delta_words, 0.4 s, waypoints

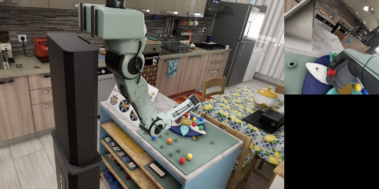R 332 754 1226, 0 100 6, -12 -6 99, 12, tips 20 38 148, 32 69 150, 8 70 149, -13 52 67. Base. Camera 812, 5 43 90, 99 -11 0

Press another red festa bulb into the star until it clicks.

R left 1 tipaway 0 close 11t500505499i498495499m500498499r500499505 B500500500
